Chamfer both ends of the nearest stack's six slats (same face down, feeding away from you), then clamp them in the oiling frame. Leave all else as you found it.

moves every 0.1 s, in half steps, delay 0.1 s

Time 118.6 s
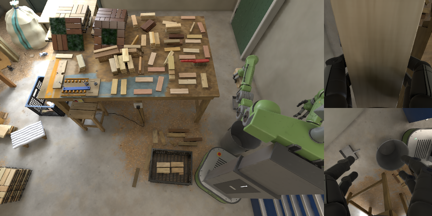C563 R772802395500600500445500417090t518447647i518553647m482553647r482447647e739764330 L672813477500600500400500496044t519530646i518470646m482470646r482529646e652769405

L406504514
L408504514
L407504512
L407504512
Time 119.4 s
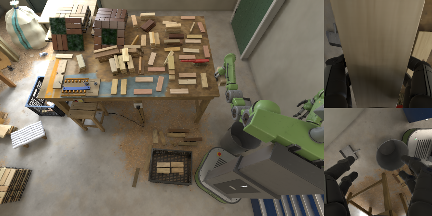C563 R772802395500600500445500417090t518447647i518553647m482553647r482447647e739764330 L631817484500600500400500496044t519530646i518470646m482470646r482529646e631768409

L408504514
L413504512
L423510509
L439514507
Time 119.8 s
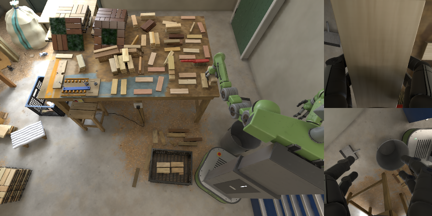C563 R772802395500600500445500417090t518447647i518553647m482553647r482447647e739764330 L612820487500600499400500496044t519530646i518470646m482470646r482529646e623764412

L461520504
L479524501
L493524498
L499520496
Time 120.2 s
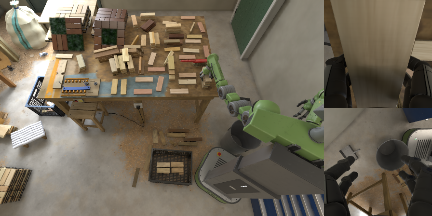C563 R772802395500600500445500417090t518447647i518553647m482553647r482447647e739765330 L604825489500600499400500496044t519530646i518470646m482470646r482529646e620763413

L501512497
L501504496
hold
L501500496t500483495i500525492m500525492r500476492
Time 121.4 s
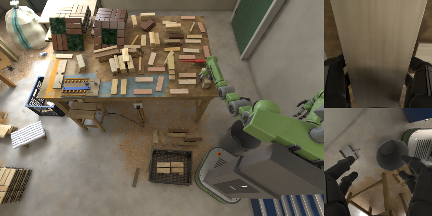C563 R772802395500600500445500417090t518447647i518553647m482553647r482447647e739764330 L604829489500600500400500496057t519537646i518464646m482464646r482536646e620764413

hold
hold
Lr500501501
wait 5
L501500497
L501504497
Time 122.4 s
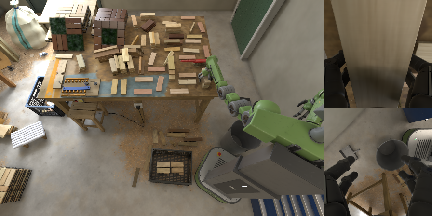C563 R772802394500600500445500417090t518447647i518553647m482553647r482447647e739764330 L604828489500600500400500496072t519543646i518456646m482456646r482544647e620764413

L502510499
L500514500
L500514500
L500508500
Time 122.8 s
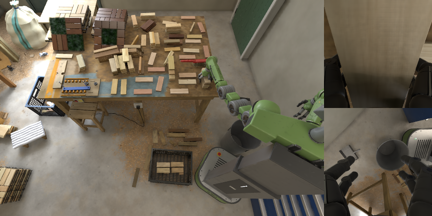C563 R772802394500600500445500417090t518447647i518553647m482553647r482447647e739764330 L604831489500600500400500496072t519543646i518456646m482456646r482544647e620763413

Lm500500501
Li500500501
Lr500499500
hold
Lt500495501r500500499
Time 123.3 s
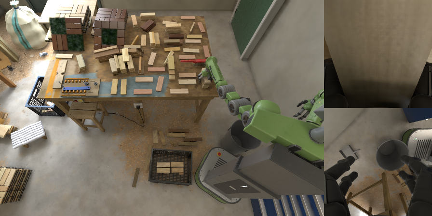C563 R772802394500600500445500417090t518447647i518553647m482553647r482447647e739764330 L604832490500600500400500496072t519543646i518456647m482456647r482544647e620763414

Lt500490501
Lt500496501r500499500
Lt500498499i500511499m500511499r500489500
Li500512499m500512499r500488500
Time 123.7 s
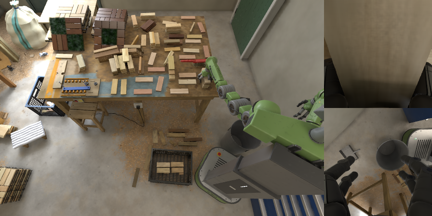C563 R772802394500600500445500417090t518447647i518553647m482553647r482447647e739764330 L604832490500600500400500496065t519537647i518456647m482456647r482544646e620763414

Li500510499m500509499r500491499
Lt500498500i500502500m500501500r500498500
Li500498500m500498500r500502500
hold
Lr500501500
Lm500501500r500499500
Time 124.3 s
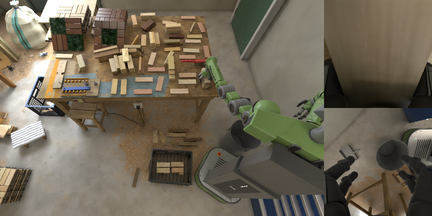C563 R772802394500600500445500417090t518447647i518553647m482553647r482447647e739764330 L604832490500600500400500496055t519535646i518464646m482464646r482536646e620763414

Li500501500
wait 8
L501498496
hold
L501496496
hold
L501496496
L501496496t500492499i500508499m500507499r500492499
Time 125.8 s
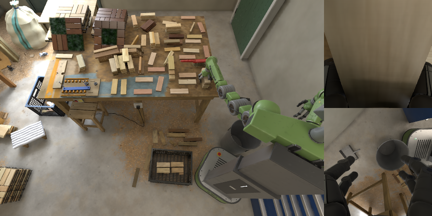C563 R772802395500600500445500417090t518447647i518553647m482553647r482447647e739764330 L604832490500600500400500496055t519535646i518465646m482465646r482535646e620763414

hold
Lt500493499i500507499m500507499r500493499
Lt500493499i500506500m500508500r500494500
Lt500492499i500508499m500509499r500492499
Li500509499m500510499r500491499
Lt500491498i500511498m500511498r500490498
Lt500490498i500512498m500513498r500489498
Lt500489497i500513497m500514497r500487497
Lt500488497i500514497m500515497r500486497
Lt500487496i500515496m500516496r500484496
Lt500486496i500517496m500518495r500483496
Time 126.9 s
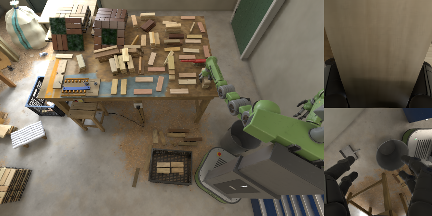C563 R772802394500600500445500417090t518447647i518553647m482553647r482447647e739764330 L604831490500600500400500497045t519530646i518470646m482469646r482530646e620763414

L503496497t500485496i500518495m500519495r500482495
Lt500484496i500520495m500521495r500481495
L501494497t500483495i500521494m500522494r500479494
L501488496t500482495i500522494m500523494r500478494
L501480496t500481494i500523493m500524493r500477493
L501466497i500525493m500526492r500476493
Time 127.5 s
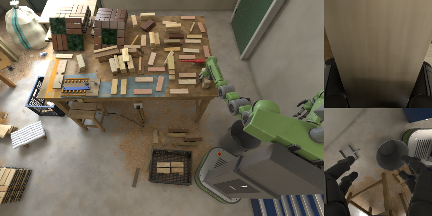C563 R772802395500600500445500417090t518447647i518553647m482553647r482447647e739764330 L605831489500600500400500496044t519530646i518470646m482469646r482530646e620763413

L499452498t500480493i500526492m500527491r500475492
L505444496t500479493i500527491m500528490r500473491
L513444494t500478493i500529491m500530490r500472491
L525450494t500477492i500530490m500531489r500471490
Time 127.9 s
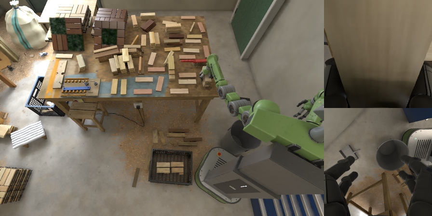C563 R772802395500600500445500417090t518447647i518553647m482553647r482447647e739764330 L605822489500600500400500496044t519530646i518470646m482469646r482529646e620763413

L539462489t500476492i500531489m500532489r500470489
L555472488t500476491i500532488m500533488r500469488
L570482483t500475491i500534488m500534487r500468488
L578486481t500474490i500535487m500536486r500466487
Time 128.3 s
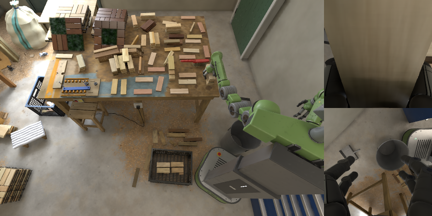C563 R772802395500600500445500417090t518447647i518553647m482553647r482447647e739764330 L612816488500600500400500496044t519530646i518470646m482469646r482529646e624764412

L580488482t500473490i500536486m500537485r500465486
L582490481
L584490481t500472489i500537485m500538484r500464485
L584490481
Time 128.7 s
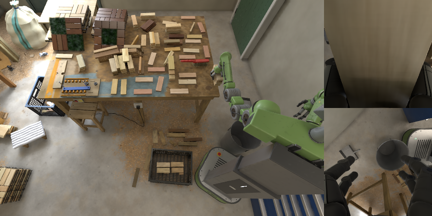C563 R772802395500600500445500417090t518447647i518553647m482553647r482447647e739764330 L631815485500600500400500496044t519529646i518470646m482469646r482529646e634768408

L582488481
L582488481
L582490481
L582490481
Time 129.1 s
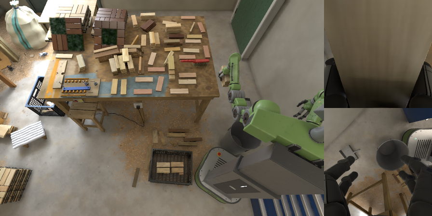C563 R772802395500600500445500417090t518447647i518553647m482553647r482447647e739764330 L646814482500600500400500496044t519529646i518470646m482469646r482529646e640769407

L582490481
L582488481
L582488481
L582488481
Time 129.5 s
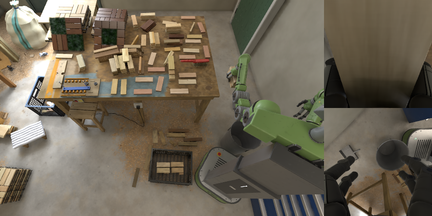C563 R772802395500600500445500417090t518447647i518553647m482553647r482447647e739764330 L663813479500600500400500496044t519529646i518470646m482469646r482529646e648769405

L582488481
L582488481
L582490481
L578490483
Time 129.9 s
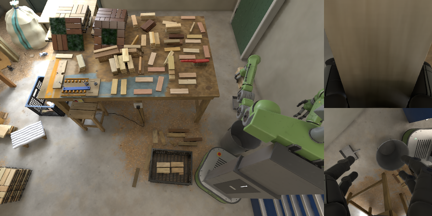C563 R772802395500600500445500417090t518447647i518553647m482553647r482447647e739764330 L680812476500600500400500496044t519529646i518470646m482469646r482529646e656768405

L572490483
L560490484
L549490488
L535492491
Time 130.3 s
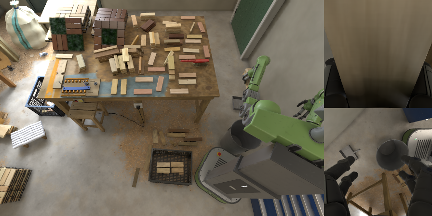C563 R773802395500600500445500417090t518447647i518553647m482553647r482447647e739764330 L695811473500600500400500496044t519529646i518470646m482469646r482529646e663765405

L523492493
L511494494
L503494497
hold
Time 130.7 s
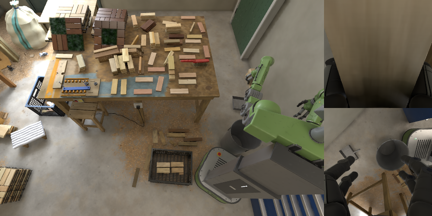C563 R773802394500600500445500417090t518447647i518553647m482553647r482447647e739764330 L701810472500600500400500496044t519529646i518470646m482469646r482529646e666764405

hold
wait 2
L497494497
hold
L497494497
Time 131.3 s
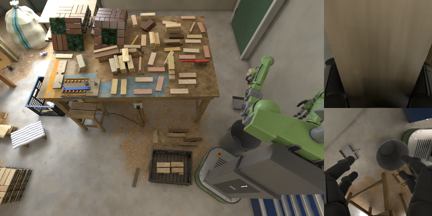C563 R773802395500600500445500417090t518447647i518553647m482553647r482447647e739764330 L701810472500600500400500496044t519529646i518470646m482469646r482529646e666764405

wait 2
L499492496
R499488498 L499484496
R499472498e504474505 L499468496e501468504
R499454496e503458503 L499452496e501450504
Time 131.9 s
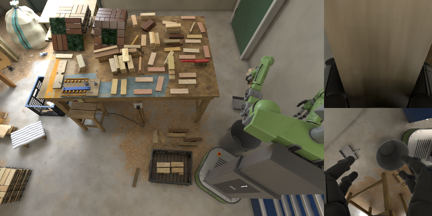C563 R772801395500600500445500417089t518447647i518553647m482553647r482447647e739764330 L700810472500600500400500496044t519529646i518470646m482469646r482529646e666764405

R499446496e503450503 L499442496e501442504
R499454496e503456503 L498452494e501450504
R499466496e503466503 L499462496e501460504
L499480498
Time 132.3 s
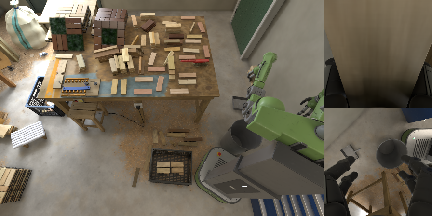C563 R772791395500600500445500417089t518447647i518553647m482553647r482447647e739753330 L700799472500600500400500496044t519529646i518470646m482469646r482529646e666753405

R501496497
hold
hold
hold
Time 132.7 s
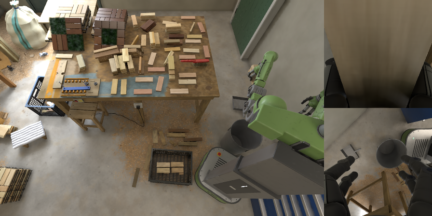C563 R773790395500600500445500417089t518447647i518553647m482553647r482447647e739753330 L701798472500600500400500496044t519529646i518470646m482469646r482529646e666752405

hold
hold
B498500501
B496499503
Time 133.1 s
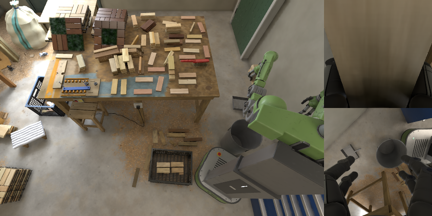C563 R773790395500600500445500417089t518447647i518553647m482553647r482447647e739753330 L700798472500600500400500496044t519529646i518470646m482469646r482529646e666752405

B495498504
B494498505
B492498505
B491497506
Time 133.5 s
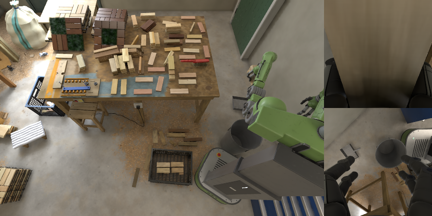C563 R771790394500600500446500416089t518447647i518553647m482553647r482447647e738753329 L698798470500600500400500495044t519529646i518470646m482469646r482529646e664752403

B490497507
R499498496 B490497508
B490497508
B490496507
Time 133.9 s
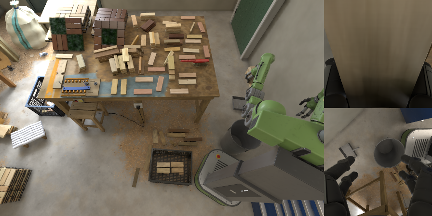C563 R767790391500600500448500415089t518447647i518553647m482553647r482447647e736753325 L692798467500600500400500493044t519529646i518470646m482469646r482529646e660752398

B490497507
B491497507
B492498506
B493498505
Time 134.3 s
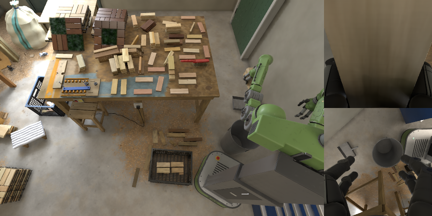C563 R764790390500600500449500414089t518447647i518553647m482553647r482447647e734753324 L688798463500600500400500491044t519529646i518470646m482469646r482529646e658752395

B494498504
B495498504
hold
hold
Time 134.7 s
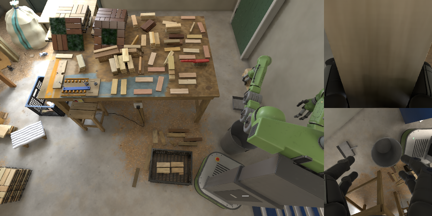C563 R763790389500600500450500413089t518447647i518553647m482553647r482447647e733753322 L686798461500600500401500490044t519529646i518470646m482469646r482529646e656752392

B499500500
B498499502
B496499503
B494498504
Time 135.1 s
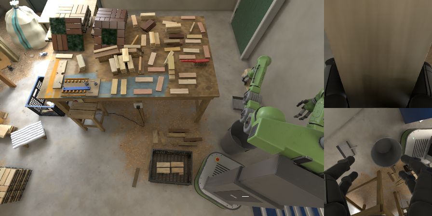C563 R762790389500600500451499413089t518447647i518553647m482553647r482447647e733753321 L685798461500600500401500490044t519529646i518470646m482469646r482529646e656752391

B493498505
B492497506
B491497507
B490497507
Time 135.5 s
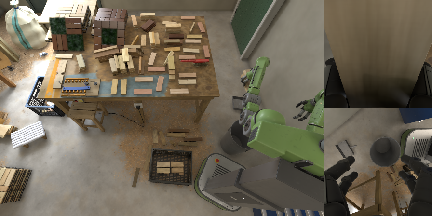C563 R760790387500600500452500412089t518447647i518553647m482553647r482447647e732753320 L682798458500600500401500488044t519529646i518470646m482469646r482529646e653752388

B490497507
B490497507
B490497507
B490497507
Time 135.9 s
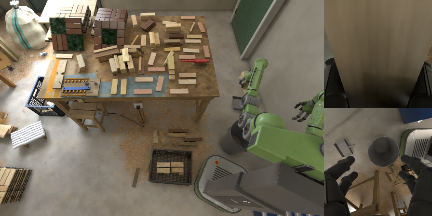C563 R757790385500600500454500411089t518447647i518553647m482553647r482447647e730753317 L677798454500600500401500486044t519529646i518470646m482469646r482529646e650752384

B491497507
B492498506
B493498505
B494498504
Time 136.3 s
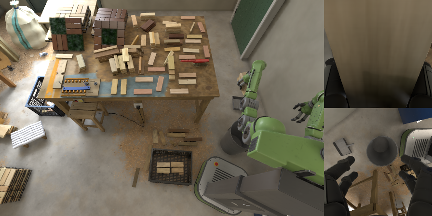C563 R754790382500600500455500410089t518447647i518553647m482553647r482447647e728753314 L673798451500600500401500484044t519529646i518470646m482469646r482529646e647752379

B496498504
hold
B499500501
B499500500
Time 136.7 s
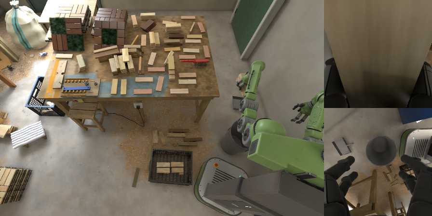C563 R753790382500600500456500410089t518447647i518553647m482553647r482447647e728753313 L672798449500600500401500483044t519529646i518470646m482469646r482529646e646752378

B497499502
B496499503
B494498504
B493498505
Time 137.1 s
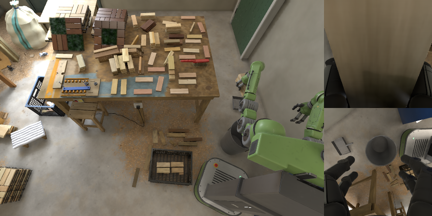C563 R752790381500600500457499410089t518447647i518553647m482553647r482447647e728753312 L670798449500600500401500483044t519529646i518470646m482469646r482529646e646752377

B492497506
B491497507
B490497507
B490497507
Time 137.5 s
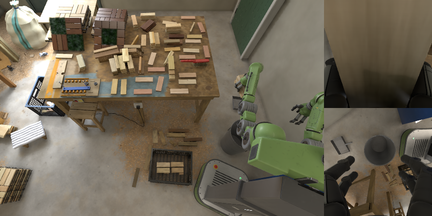C563 R750790379500600500458500409089t518447647i518553647m482553647r482447647e727753310 L667798445500600500402500481044t519529646i518470646m482469646r482529646e644752373

B490497507
B490497508
B490497507
B491497507
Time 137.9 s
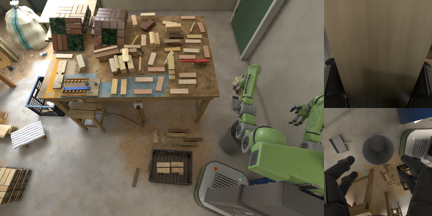C563 R746790376500600500460500408089t518447647i518553647m482553647r482447647e725753307 L662798440500600500402500479044t519529646i518470646m482469646r482529646e640752368

B492498506
B493498505
B494498504
B496499503
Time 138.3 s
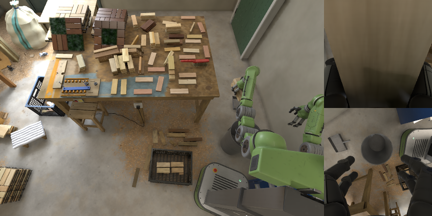C563 R744790375500600500462500408089t518447647i518553647m482553647r482447647e724753305 L659798437500600500403500477044t519529646i518470646m482469646r482529646e638752364

B498499502
hold
B499500501
B497500502
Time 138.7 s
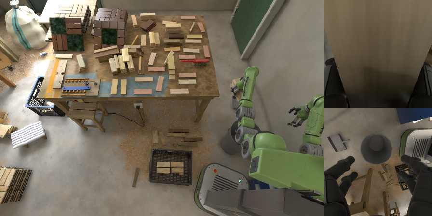C563 R744790374500600500462500407089t518447647i518553647m482553647r482447647e724753304 L658798437500600500403500477044t519529646i518470646m482469646r482529646e638752364

B496499503
B494498504
B493498505
B491497506
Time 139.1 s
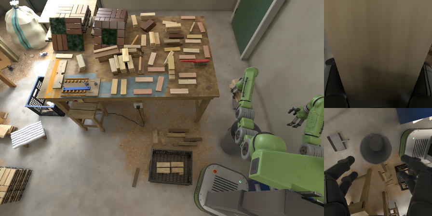C563 R742790373500600500463500407089t518447647i518553647m482553647r482447647e723753302 L656798434500600500403500476044t519529646i518470646m482469646r482529646e636752361

B491497507
Lt500472488i501537486m501538484r501464485 B490497507
B490497507
B490497507
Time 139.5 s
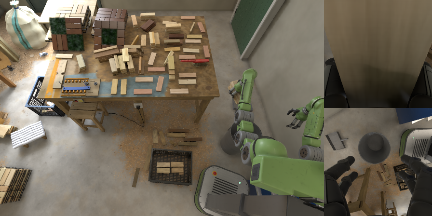C563 R740790371500600500465500406089t518447647i518553647m482553647r482447647e722753301 L653798431500600500403500474044t519529645i518470646m482469646r482529646e634752358

B490497508
B490497507
B491497507
B492497506
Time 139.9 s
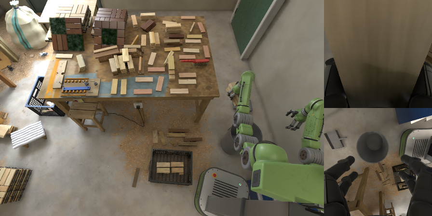C563 R737790368500600500467500406089t518447647i518553647m482553647r482447647e720753297 L648798426500600500404500472044t519529645i518470646m482469646r482529646e631752352

B494498505
B495498503
B496499503
hold
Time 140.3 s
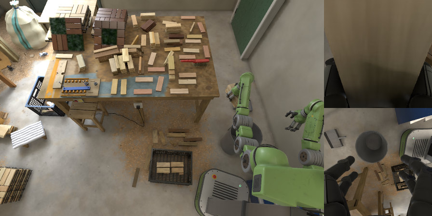C563 R736790367500600500468500405089t518447647i518553647m482553647r482447647e720753295 L646798423500600500404500471044t519529645i518470646m482469646r482529646e630752349

hold
B499500501
B497499502
B495498503
